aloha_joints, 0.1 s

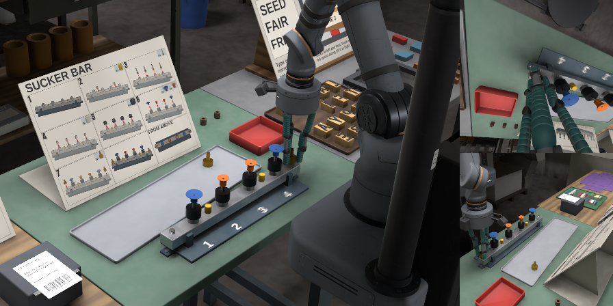R joints 54 -35 32 126 -6 26 92, 439 -223 68, 0 0 -100, -89 46 0, 24. Torso joints 822. Camera -468 1065 1046, 55 -64 -53, -74 -67 5
[0.942, -0.619, 0.553, 2.200, -0.112, 0.448, 1.609, 0.19, 0.822]

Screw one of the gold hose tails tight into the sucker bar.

[0.885, -0.535, 0.541, 2.229, -0.108, 0.427, 2.051, 0.12, 0.822]
